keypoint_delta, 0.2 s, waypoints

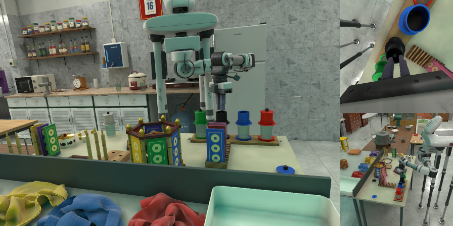R 223 248 1060, 0 100 0, 44 0 -90, 16. Base. Camera 416, -2 24 97, 100 8 0

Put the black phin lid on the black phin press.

R469481429492501516507501486 B500500500
